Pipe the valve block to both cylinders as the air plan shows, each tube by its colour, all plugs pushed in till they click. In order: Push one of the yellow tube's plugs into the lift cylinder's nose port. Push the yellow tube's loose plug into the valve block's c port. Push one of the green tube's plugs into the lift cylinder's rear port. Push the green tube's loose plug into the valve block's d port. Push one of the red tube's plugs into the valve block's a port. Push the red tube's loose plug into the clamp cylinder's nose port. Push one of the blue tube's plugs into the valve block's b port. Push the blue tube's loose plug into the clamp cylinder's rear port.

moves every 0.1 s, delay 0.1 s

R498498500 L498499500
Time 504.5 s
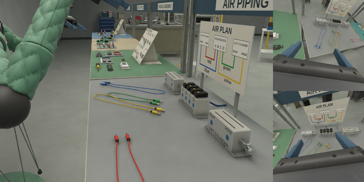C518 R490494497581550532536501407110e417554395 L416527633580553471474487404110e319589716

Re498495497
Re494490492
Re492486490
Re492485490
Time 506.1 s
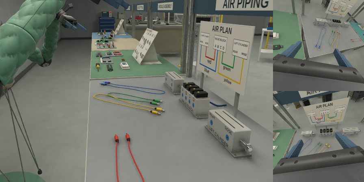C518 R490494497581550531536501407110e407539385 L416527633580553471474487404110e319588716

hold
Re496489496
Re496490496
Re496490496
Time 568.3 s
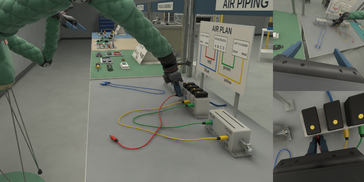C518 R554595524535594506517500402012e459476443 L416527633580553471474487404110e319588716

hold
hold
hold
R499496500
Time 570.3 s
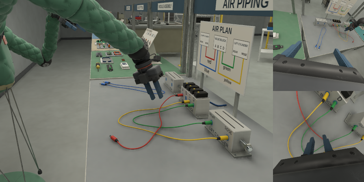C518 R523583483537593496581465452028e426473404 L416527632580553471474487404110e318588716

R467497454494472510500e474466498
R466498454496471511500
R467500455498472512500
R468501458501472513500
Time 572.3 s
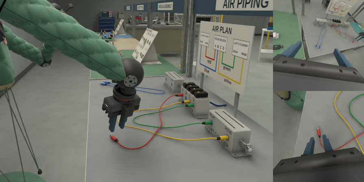C518 R485591434479594527580501560028e396469387 L416527632580553471474487404110e318589716

R499498501
hold
hold
R498504501
R496510503
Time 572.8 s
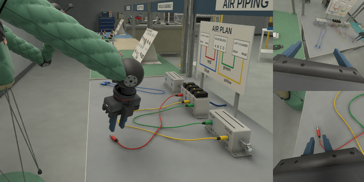C518 R486591434479594527580501560028e396470387 L416527633580553471474487404110e318589716

R495516505
R495519506
R495519506501500500500
R495517505
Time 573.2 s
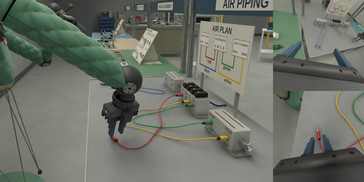C518 R484598436479594527580501560028e398473387 L416527633580553471474487404110e318589716

R496511503
R497505503
R498501502
hold
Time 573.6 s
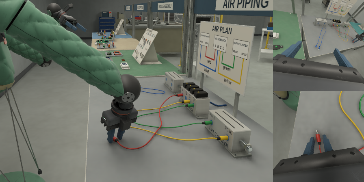C518 R483604438479594527580500560028e400475386 L416527632580553471474487404110e318589716

hold
R498499500500500500472
hold
hold
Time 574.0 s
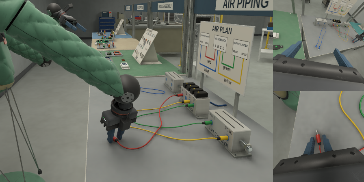C518 R483604438479594528580500560016e400475386 L416527633580553471474487404110e318589716

hold
R499496500
R499490500
R501479504499501500500
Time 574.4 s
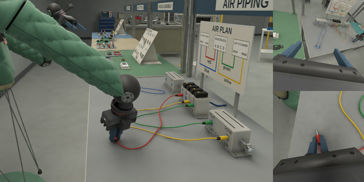C518 R483604438479594528580500560012e400475386 L416527632580553471474487404110e318589716

R503467511498502499500
R507462521497505497500
R511465531495511494500
R516474541492517492500
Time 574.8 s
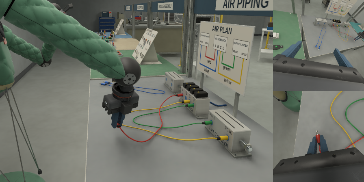C518 R486591444483595525583500556012e397470387 L416527633580553471474487404110e318589716

R519485549491522490500
R519494553492524488500e527493517
R518497552494525488500e530495519
R517498551496525489500
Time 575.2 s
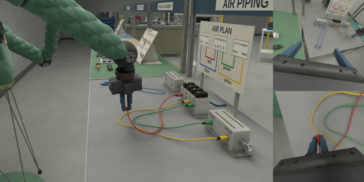C518 R494586465504599514596492527012e403464393 L416527633580553471474487404110e318589716

R517498550498525489500
R516498550500525489500
R513498543501521491500
R511498537501517493500
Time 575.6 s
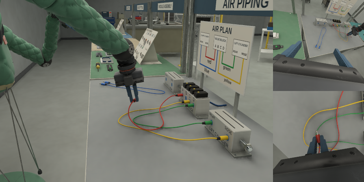C518 R501586486522597507597479492012e416465400 L416527633580553471474487404110e319588716

R509498533502515495500e525538502
R509497531503515495500e525537505
R509497529503514495500e526520514
R508497530503514496500e530492530
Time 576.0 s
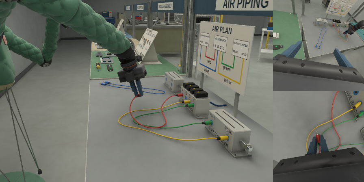C518 R506586500530595503591472469012e426477402 L416527632580553471474487404110e319588716

R508498531503513496500e532467545
R509498536504515496500e534466551
R511498543506518496500e536478552
R514498547508520496500e536489551
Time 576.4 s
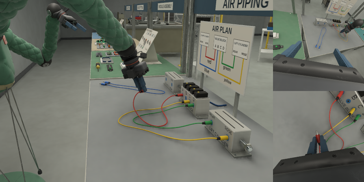C518 R511585514536593500580469449012e437467417 L416527633580553471474487404110e318588716

R517498551510522497500
R519498554511524498500
R521498557512525499500
R522500556513524501500
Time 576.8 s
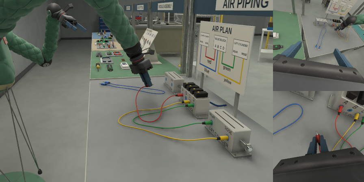C518 R519586537540592500557476421012e451464438 L416527632580553471474487404110e319588716

R524504552513523502500
R524509546513522503500
R522514536511519503500
R520516524508514503500
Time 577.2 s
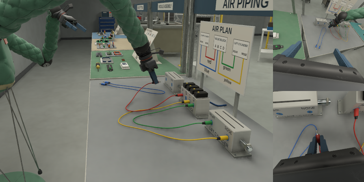C518 R529589558537593504528493404012e462466458 L416527633580553471474487404110e319588716

R516511513505508502500
R513505506503504501500
R510500503
R506498502
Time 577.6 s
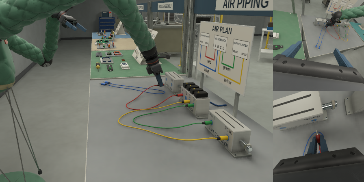C518 R536595563534594507517501402012e467471467 L416527632580553471474487404110e319588716

R505497502
R504498501
hold
R500498500
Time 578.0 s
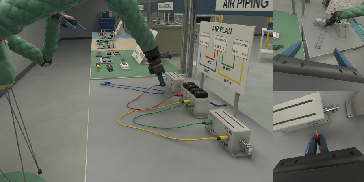C518 R539595564534594507518500402012e467471469 L416527633580553471474487404110e319588716

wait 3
R499498500
hold
R499498499
R498497499
hold
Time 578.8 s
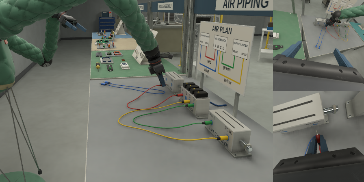C518 R539595564534594507517500402012e467471468 L416527633580553471474487404110e319588716

hold
hold
hold
R501498501500500501500
R503498501
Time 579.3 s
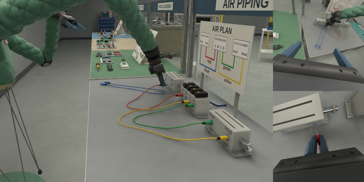C518 R539594564534594507517500402012e467471468 L416527633580553471474487404110e319588716

R504499501500500502500
R503499501499500503500
R503499501499500504500
R503498501499500503500
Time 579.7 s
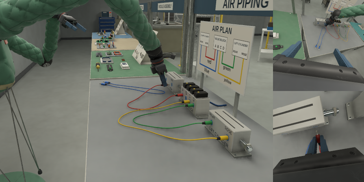C518 R541595564530595506517500402012e468472469 L416527633580553471474487404110e319588716

R503498501499500502500
R504497501
R504498501
R504498501
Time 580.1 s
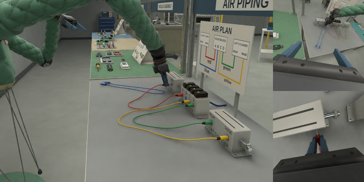C518 R543595565528596505517500402012e469473471 L416527633580553471474487404110e319588716

R504498501
R504498501
R505499500500501500500
R505499501
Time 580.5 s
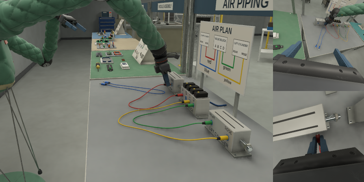C518 R545594565528596505518500402012e469474472 L416527633580553471474487404110e319588716

R505499501
R505499500
R506499500
R507499501
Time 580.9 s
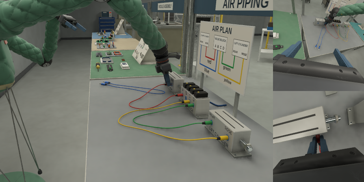C518 R546594565527596505517500401012e470475473 L416527633580553471474487404110e319588716

R508499501e505510508
R508499501
R508499500
R499499500500500499500
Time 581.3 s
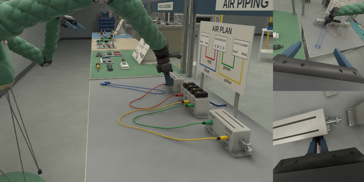C518 R547594566526596505517500401012e470476473 L416527633580553471474487404110e319588715

hold
hold
hold
hold
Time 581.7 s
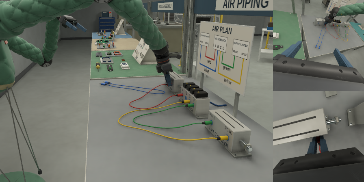C518 R547594566527596505517500401012e470475473 L416527633579553471474487404110e319588715

hold
R499499499500500499500
R498499499
hold
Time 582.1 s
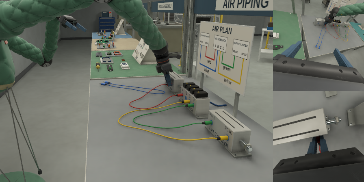C518 R547595566528596505517500401012e470475473 L416527633580553471474487404110e319588716

hold
R497499499500500501516
hold
hold
hold
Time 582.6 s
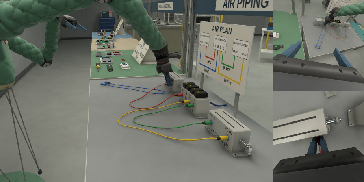C518 R547595566528596505517500402020e470475472 L416527633580553471474487404110e319588716

hold
hold
R499495501
R499490501
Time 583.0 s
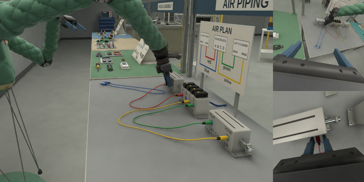C518 R547595565527596505517500401028e470475472 L416527633580553471474487404110e319588716

R495482501500499499500
R489475501499497498500
R481473503498492497500
R472478506497484495500
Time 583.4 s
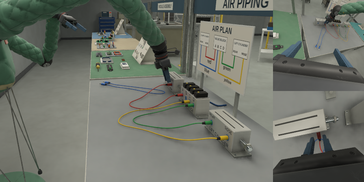C518 R544587566529596505520499402028e468472470 L416527633580553471474487404110e319588716

R464486510494476493500e496491497
R458494513492469492500
R454498516490465493500
R452498518488462494500
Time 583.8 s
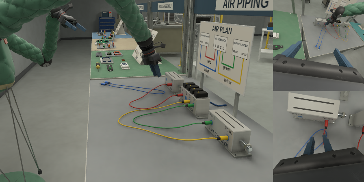C518 R528583570536593509555487418028e465465466 L416527633580553471474487404110e319588716

R452498519488462496500
R451499519487461498500
R450499518488461500500e501493518
R449499519488460503500e502496517
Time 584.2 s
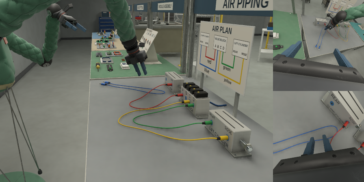C518 R508583578535593512589471464028e463458470 L416527633580553471474487404110e319588716

R449499519489460505500
R448499520490458507500
R448499519493458510500e507509512
R447500519495458513500e511520507
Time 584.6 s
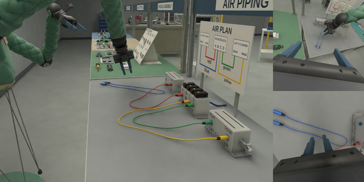C518 R487583586519597514594477526028e462455476 L416527633580553471474487404110e319588716

R448503518497458515500e515529505
R450507517500459517500e519539506
R455511514503463518500e519543505
R464515511504470516500e518545506
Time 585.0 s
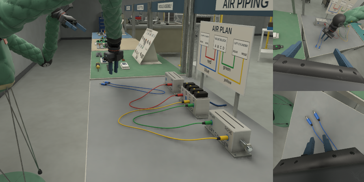C518 R466585594489598514564496576028e467464477 L416527633580553471474487404110e319588716

R474514508504479512500e514537508
R485510504503488508500e508519509
R492504502502495504500e504508509
hold
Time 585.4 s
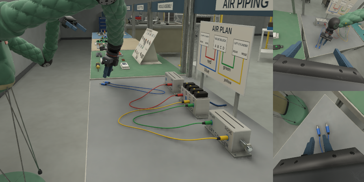C518 R457591597470595513541501591028e472476479 L416527633580553471474487404110e319588716

R498499500
hold
hold
hold
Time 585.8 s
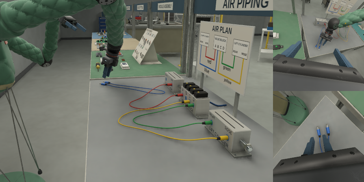C518 R456591597470594513541500591028e472476479 L416527633580553471474487404110e319588716

R498504500
R496511501500499500500
R494517503500499501500e506510516
R493521504e505505522
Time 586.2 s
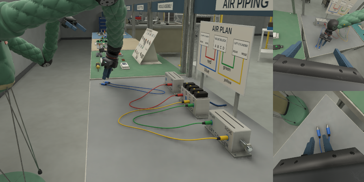C518 R455595597469594513540501592028e472477481 L416527633580553471474487404110e319588716

R493520503501500500500e504503521
R492517502501500500500e503501520
R494511501e502501518
R496506501
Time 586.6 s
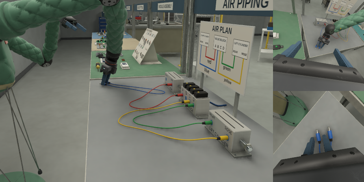C518 R453603599468594514540500592028e473477488 L416527633580553471474487404110e319588716

hold
hold
hold
R499500499500500500472
hold
